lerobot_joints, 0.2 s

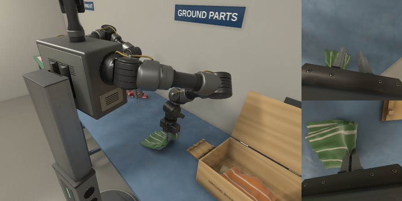R joints 76 43 -122 122 -54 -29 -14, 338 -274 76, 0 6 -100, -9 -99 -6, 4. L joints 96 9 -114 108 -59 0 90, 440 40 210, -3 -13 -99, 99 -11 -2, 31. Torso joints 926. Base. Camera -370 -711 803, 68 54 -49, 62 -79 -1
{"right_j1.pos": 75.7, "right_j2.pos": 43.4, "right_j3.pos": -122.0, "right_j4.pos": 122.4, "right_j5.pos": -54.1, "right_j6.pos": -29.5, "right_j7.pos": -13.6, "right_grip.pos": 3, "left_j1.pos": 95.6, "left_j2.pos": 9.3, "left_j3.pos": -113.5, "left_j4.pos": 107.6, "left_j5.pos": -59.0, "left_j6.pos": -0.3, "left_j7.pos": 90.4, "left_grip.pos": 28, "t1.pos": 925.7, "forward.pos": 0.0, "left.pos": 0.0, "turn_left.pos": 0.0}

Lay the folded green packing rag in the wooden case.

{"right_j1.pos": 74.6, "right_j2.pos": 43.2, "right_j3.pos": -122.0, "right_j4.pos": 121.1, "right_j5.pos": -53.2, "right_j6.pos": -29.7, "right_j7.pos": -14.7, "right_grip.pos": 0, "left_j1.pos": 94.6, "left_j2.pos": 9.2, "left_j3.pos": -113.9, "left_j4.pos": 107.0, "left_j5.pos": -58.7, "left_j6.pos": -1.0, "left_j7.pos": 89.8, "left_grip.pos": 28, "t1.pos": 940.1, "forward.pos": 0.0, "left.pos": 0.0, "turn_left.pos": 0.0}
